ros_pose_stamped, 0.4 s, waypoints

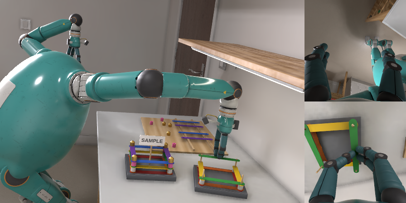R 423 -615 85, -1 1 -100, 65 76 0, 0, tips 0 -8 145, 12 9 147, -12 10 146. L 264 390 236, 0 -1 -100, 0 -100 1, 126, tips 0 75 145, 12 -74 147, -12 -74 147. Base. Camera -450 -1351 537, 58 78 -25, 82 -57 11
right_pose: {position: {x: 0.4228, y: -0.6147, z: 0.0848}, orientation: {x: -0.347, y: -0.938, z: -0.001, w: 0.007}}
right_gripper: {position: 0.0005}
right_thumb: {thumb_x: 0.0000, thumb_y: -0.0080, thumb_z: 0.1453}
right_index: {index_x: 0.0115, index_y: 0.0094, index_z: 0.1469}
right_middle: {middle_x: -0.0115, middle_y: 0.0098, middle_z: 0.1461}
left_pose: {position: {x: 0.2643, y: 0.3898, z: 0.2358}, orientation: {x: 1.000, y: -0.001, z: -0.001, w: 0.005}}
left_gripper: {position: 0.1261}
left_thumb: {thumb_x: 0.0000, thumb_y: 0.0751, thumb_z: 0.1454}
left_index: {index_x: 0.0115, index_y: -0.0740, index_z: 0.1466}
left_middle: {middle_x: -0.0115, middle_y: -0.0740, middle_z: 0.1466}
base: {forward: 0.0000, left: 0.0000, turn_left: 0.000}

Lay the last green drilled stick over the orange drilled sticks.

right_pose: {position: {x: 0.4219, y: -0.6144, z: 0.0607}, orientation: {x: -0.347, y: -0.938, z: -0.001, w: 0.007}}
right_gripper: {position: 0.0000}
right_thumb: {thumb_x: 0.0000, thumb_y: 0.0050, thumb_z: 0.1386}
right_index: {index_x: 0.0115, index_y: -0.0028, index_z: 0.1417}
right_middle: {middle_x: -0.0115, middle_y: 0.0008, middle_z: 0.1424}
left_pose: {position: {x: 0.2645, y: 0.3900, z: 0.2359}, orientation: {x: 1.000, y: -0.001, z: -0.001, w: 0.005}}
base: {forward: 0.0001, left: 0.0002, turn_left: 0.000}
